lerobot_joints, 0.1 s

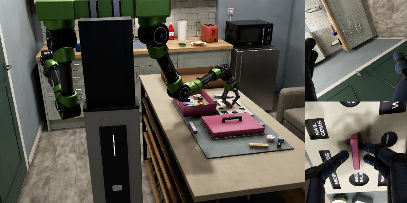R joints 61 21 86 -18 -71 -152, 329 -735 48, 0 0 -100, -2 100 0, 24, tips 0 -21 146, 12 20 147, -12 19 146. L joints 26 -3 142 0 -109 -48, 499 350 247, 89 -10 -45, -36 45 -81, 126, tips 0 75 145, 12 -74 147, -12 -74 147. Torso joints 688. Base. Camera -1467 -47 827, 92 -10 -38, -11 -99 -2
{"right_j1.pos": 61.0, "right_j2.pos": 20.7, "right_j3.pos": 85.7, "right_j4.pos": -18.4, "right_j5.pos": -70.8, "right_j6.pos": -151.7, "right_grip.pos": 19, "right_thumb_x.pos": 0.0, "right_thumb_y.pos": -21.1, "right_thumb_z.pos": 145.6, "right_index_x.pos": 11.5, "right_index_y.pos": 19.8, "right_index_z.pos": 146.5, "right_middle_x.pos": -11.5, "right_middle_y.pos": 19.5, "right_middle_z.pos": 146.5, "left_j1.pos": 26.2, "left_j2.pos": -3.0, "left_j3.pos": 141.7, "left_j4.pos": 0.3, "left_j5.pos": -109.0, "left_j6.pos": -47.7, "left_grip.pos": 100, "left_thumb_x.pos": 0.0, "left_thumb_y.pos": 75.2, "left_thumb_z.pos": 145.4, "left_index_x.pos": 11.5, "left_index_y.pos": -74.1, "left_index_z.pos": 146.5, "left_middle_x.pos": -11.5, "left_middle_y.pos": -74.1, "left_middle_z.pos": 146.5, "t1.pos": 687.6, "forward.pos": 0.0, "left.pos": 0.0, "turn_left.pos": 0.0}

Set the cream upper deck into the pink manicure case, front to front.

{"right_j1.pos": 60.9, "right_j2.pos": 20.4, "right_j3.pos": 85.4, "right_j4.pos": -18.9, "right_j5.pos": -70.1, "right_j6.pos": -150.9, "right_grip.pos": 19, "right_thumb_x.pos": 0.0, "right_thumb_y.pos": -21.6, "right_thumb_z.pos": 145.5, "right_index_x.pos": 11.5, "right_index_y.pos": 19.1, "right_index_z.pos": 145.8, "right_middle_x.pos": -11.5, "right_middle_y.pos": 19.8, "right_middle_z.pos": 146.6, "left_j1.pos": 26.2, "left_j2.pos": -3.0, "left_j3.pos": 141.7, "left_j4.pos": 0.3, "left_j5.pos": -109.0, "left_j6.pos": -47.7, "left_grip.pos": 100, "left_thumb_x.pos": 0.0, "left_thumb_y.pos": 75.2, "left_thumb_z.pos": 145.4, "left_index_x.pos": 11.5, "left_index_y.pos": -74.1, "left_index_z.pos": 146.5, "left_middle_x.pos": -11.5, "left_middle_y.pos": -74.1, "left_middle_z.pos": 146.5, "t1.pos": 687.6, "forward.pos": 0.1, "left.pos": 0.2, "turn_left.pos": 0.0}
